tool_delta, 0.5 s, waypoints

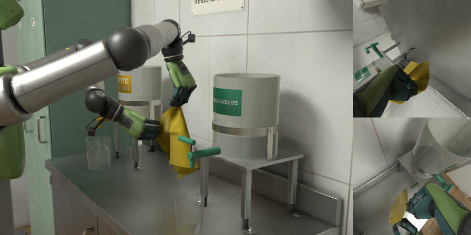R 4 172 1220, -29 86 42, 70 49 -53, 0, tips 14 40 125, 21 50 126, 4 48 126, -12 47 122, -27 49 109. L -77 291 1275, 70 32 64, -50 -41 76, 0, tips 14 -40 125, 21 -52 126, 3 -49 126, -13 -47 122, -28 -49 109. Camera 481, 0 18 98, 100 1 0

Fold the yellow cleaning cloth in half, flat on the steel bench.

R503507503502493458500t502519493i498490496m501495498r500501500l500500500 L492537506509517523500t503479492i499512495m501507496r500499500l500500500
